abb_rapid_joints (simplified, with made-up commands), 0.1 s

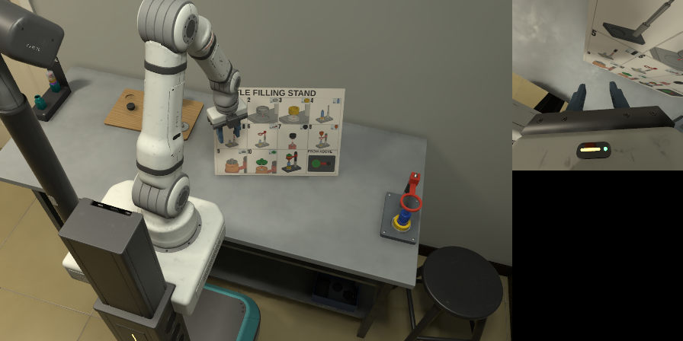R joints 6 15 137 -1 29 -51, 407 -40 197, 0 -1 -100, 71 -71 1, 44. Torso joints 579. Base. Camera -490 -409 1246, 59 19 -78, 31 -95 1
MoveAbsJ [6.3,14.5,136.6,-0.8,28.6,-50.7], v10, fine, tool0;
g_MoveTo 44.1;
Set_torso [578.6];
Set_base [0.0,0.0,0.0];

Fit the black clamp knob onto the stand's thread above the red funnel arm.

MoveAbsJ [-2.9,14.3,137.1,0.4,28.5,-37.8], v400, fine, tool0;
Set_base [0.1,0.0,0.0];
